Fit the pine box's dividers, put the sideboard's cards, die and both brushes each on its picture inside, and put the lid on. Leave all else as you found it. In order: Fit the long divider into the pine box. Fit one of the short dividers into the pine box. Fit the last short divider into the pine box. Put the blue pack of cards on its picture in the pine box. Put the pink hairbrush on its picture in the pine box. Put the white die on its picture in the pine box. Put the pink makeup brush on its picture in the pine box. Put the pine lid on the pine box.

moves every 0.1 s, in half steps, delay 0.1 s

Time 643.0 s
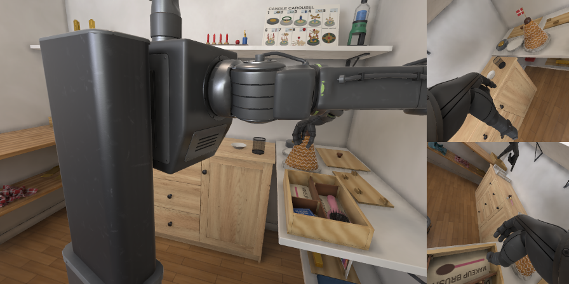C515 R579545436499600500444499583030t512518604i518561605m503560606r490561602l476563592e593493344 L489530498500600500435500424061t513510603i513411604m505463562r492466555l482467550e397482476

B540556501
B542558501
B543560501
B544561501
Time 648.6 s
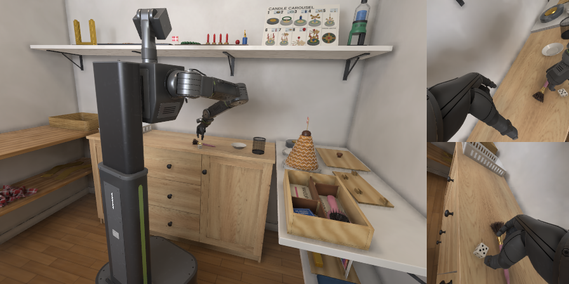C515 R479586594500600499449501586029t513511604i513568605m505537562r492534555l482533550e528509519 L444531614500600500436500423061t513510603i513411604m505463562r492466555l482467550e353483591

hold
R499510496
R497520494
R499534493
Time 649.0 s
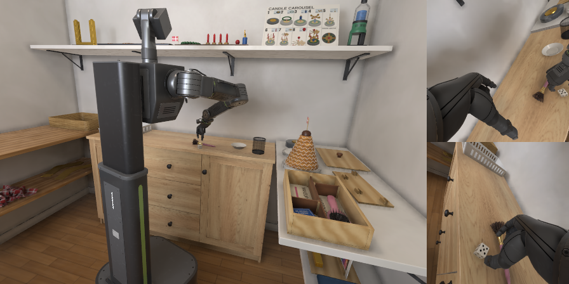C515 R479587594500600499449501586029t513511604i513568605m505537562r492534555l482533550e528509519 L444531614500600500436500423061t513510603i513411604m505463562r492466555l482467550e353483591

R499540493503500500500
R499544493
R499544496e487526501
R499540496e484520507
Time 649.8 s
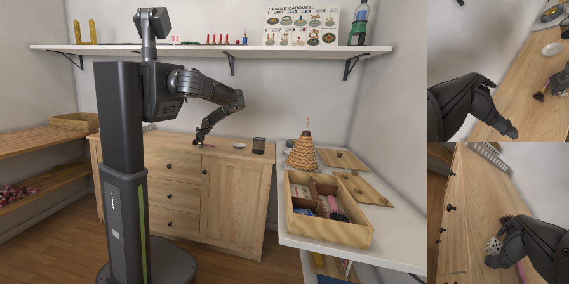C515 R478599594500600500449500586029t513511604i513568605m505537562r492534555l482533550e525516520 L444531614500600500436500423061t513510603i513411604m505463562r492466555l482467550e353482591

Rt500503500i500497500
Rt500505500i500495500
Rt500505500i500495500
Rt500505500i500495500
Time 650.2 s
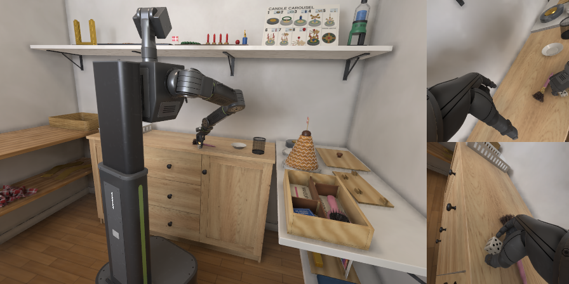C515 R478599594500600500449500586026t513513605i513566605m505537562r492534555l482533550e525517520 L444531614500600500436500423061t513510603i513411604m505463562r492466555l482467550e353482591

Rt500504500i500495500
Rt500504500i500495500
Rt500504500i500495500
Rt500504500i500495500
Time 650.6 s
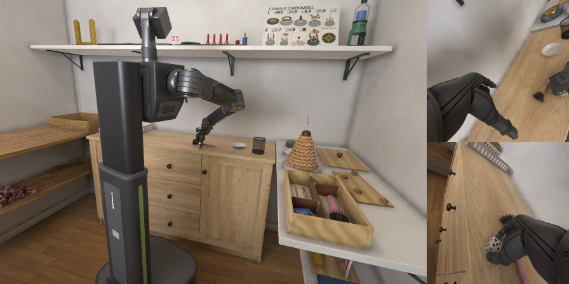C515 R478599594500600500449500586017t513519605i513559605m505537562r492534555l482533550e525517520 L444531614500600500436500423061t513510603i513411604m505463562r492466555l482467550e353482591

Rt500504500i500495500
Rt500505500i500495500
Rt500503499i500497499
Rt500507498i501492498m500500498r500500498l500500499
Rt501511497i502488496m500500497l501500498
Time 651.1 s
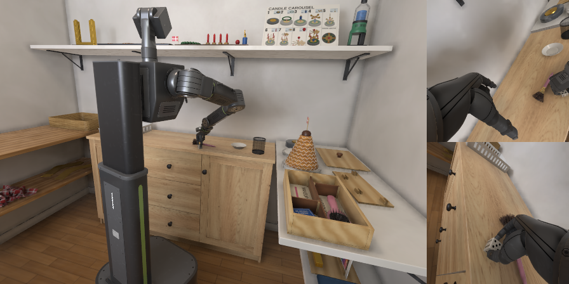C515 R478599594500600500449500586012t513521605i513556606m505537562r492534555l482533550e525517520 L444531614500600500436500423061t513510603i513411604m505463562r492466555l482467550e353482591

Rt501512497r500500497
Rt501513497i502488497m500500497l501501498
Rr500500498l501500498
Rm500500497r500500498l500500498
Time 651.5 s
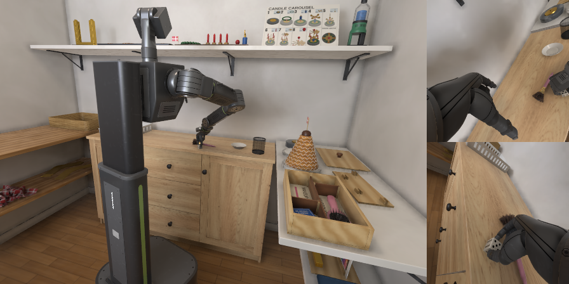C515 R478599594500600500449500586011t513522604i513555605m505537559r492534553l483533547e525517520 L444531614500600500436500423061t513510603i513411604m505463562r492466555l482467550e353482591

Ri501488496r500500498l500500498
hold
Rm500500498r500500498l500501498
hold
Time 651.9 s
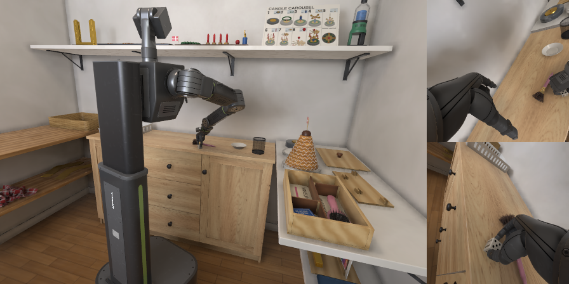C515 R478599594500600500449500586011t513522605i513555605m505537556r492534550l482533545e525517520 L444531614500600500436500423061t513510603i513411604m505463562r492466555l482467550e353482591

hold
Rm500500498r500501498l500501499
hold
R500498494
hold
Rm500501499r499501499
hold
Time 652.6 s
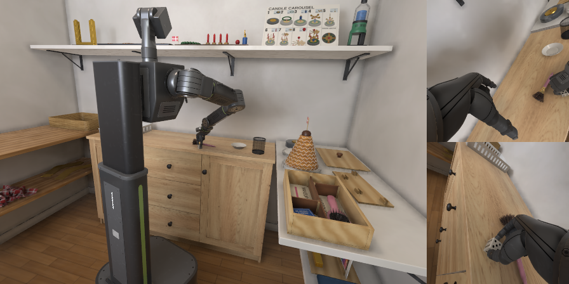C515 R478599593500600500449500586011t513522605i513555605m505537553r492534547l482535543e525517519 L444531614500600500436500423061t513510603i513411604m505463562r492466555l482467550e353482591

hold
R500482497
R501464496
R503434494
R509416486500504500500
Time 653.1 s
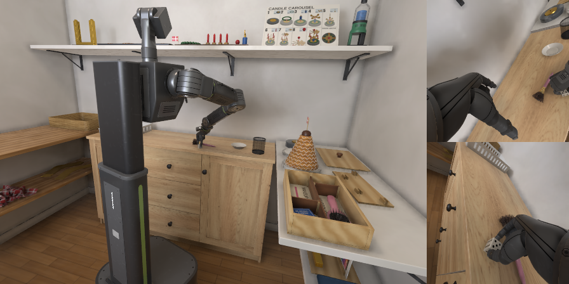C515 R479597593500600500450500586011t513522605i513555605m505538552r491535547l482535543e526516519 L444531614500600500436500423061t513510603i513411604m505463562r492466555l482467550e353482591

R532418464500514500500
R557436436499524501500
R585458409499536501500
R601474391499542501500e584494377
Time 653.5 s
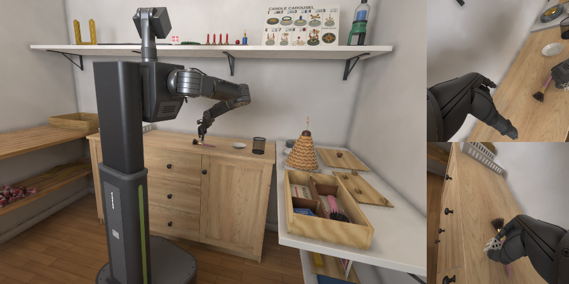C515 R482585590500600500454500589011t513522605i513555605m505538552r491535547l482535543e533509514 L444531614500600500436500423061t513510603i513411604m505463562r492466555l482467550e353482591

R611482381500546500500e578498362
R615486377500548500500e569500352
R615488377500550500500e557498347
R613488376499550501500e543496346
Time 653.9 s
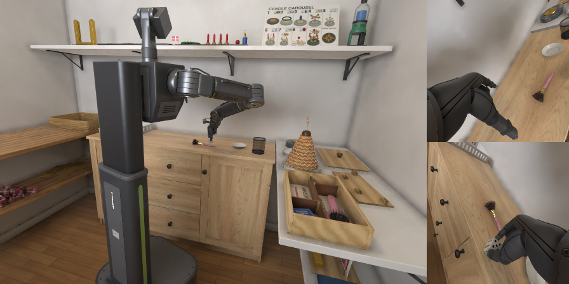C515 R498582573500600501476499597011t513522605i513555605m505538552r491535547l482535543e545509494 L444531614500600500436500423061t513510603i513411604m505463562r492466555l482467550e353482591

R615488377499550501500e530492345
R616488376497550500500e518488346
R616490376499550499500e506484346
R615490374499550499500
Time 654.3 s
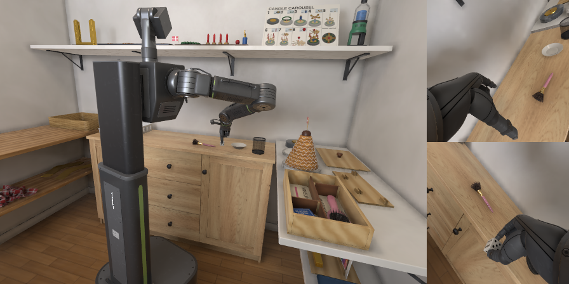C515 R516580554499600501502499600011t513522605i513555605m505538552r491535547l482535543e551508469 L444530614500600500436500423061t513510603i513411604m505463562r492466555l482467550e353482591

R615490374499548499500
R613490376497548500500
R615490377499550501500
R615490377499550501500
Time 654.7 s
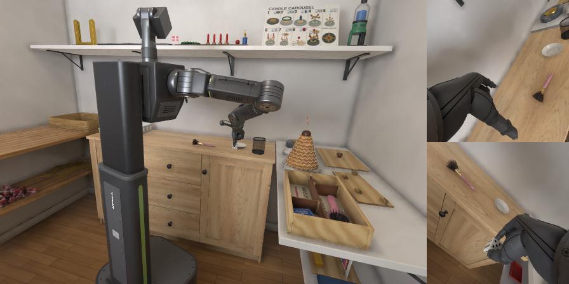C515 R534578535500600501528499596011t513522605i513555605m505538552r491535547l482535543e549505446 L444530614500600500436500423061t513510603i513411604m505463562r492466555l482467550e353482591

R615488377500550500500
R615488377499548499500
R615488377499548499500
R613488379499550499500e446484421
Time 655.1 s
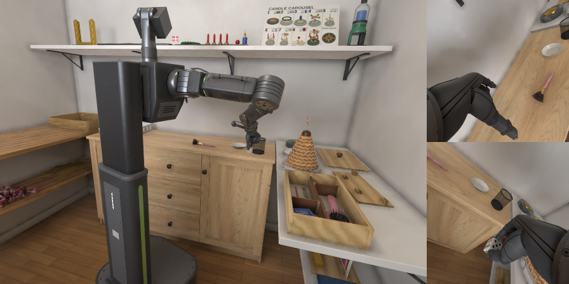C515 R551576516499600501552500585011t513522605i513555605m505538552r491535547l482535543e541502427 L445530614500600500436500423061t513510603i513411604m505463562r492466555l482467550e353482591

R613486379499550499500e449488430
R613486379499550499500e453492440
R612486377500550500500e458492451
R613486379500548500500e465492461
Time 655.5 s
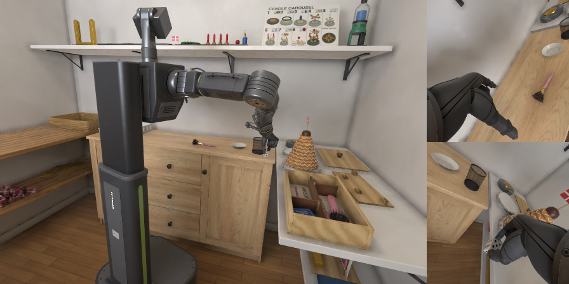C515 R569575497500600501573500569011t513522605i513555605m505538552r491535547l482535543e533499415 L445530614500600500436500423061t513510603i513411604m505463562r492466555l482467550e353482591

R613486379500548500500e472496471
R613486379499548499500
R613486379499550499500
R613486379499550499500
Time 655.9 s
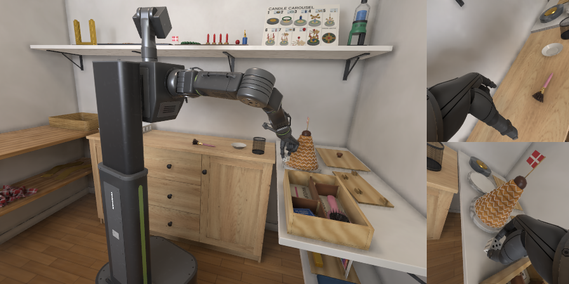C515 R587573478499600501588500548011t513522605i513555605m505538552r491535547l482535543e528498410 L445530614500600500436500423061t513510603i513411604m505463562r492466555l482467550e353482591

R613486379499550499500
R611486381499548499500
R605490390499546499500t500512497r500501500
R593494401499540499500
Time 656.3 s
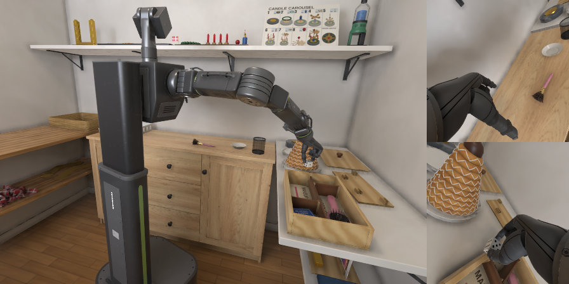C515 R602571462499600501597501526011t513522605i513555605m505538552r491535547l482535543e528497410 L445530614500600500436500423061t513510603i513411604m505463562r492466555l482467550e353482591

R567508429499530499500
R540518455
R517518480
R506510492499504499500
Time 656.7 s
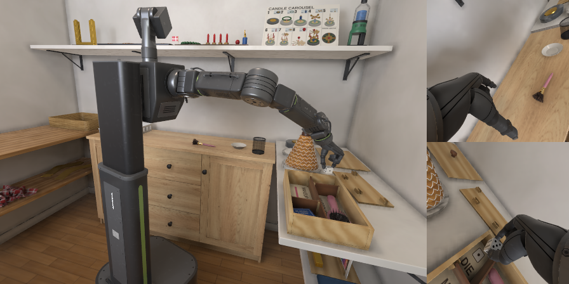C515 R616572446499600501600501505011t513522604i513555605m505538552r491536547l482535543e532498413 L445530614500600500436500423061t513510603i513411604m505463562r492466555l482467550e353482591

hold
hold
hold
hold
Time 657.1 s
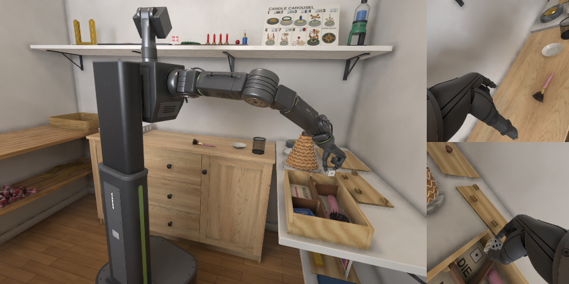C515 R617573445499600501600501503011t513522604i513555605m505538552r491536547l482535543e532498414 L445530614500600500436500423061t513510603i513411604m505463562r492466555l482467550e353482591

hold
R496498501
R494498503
hold
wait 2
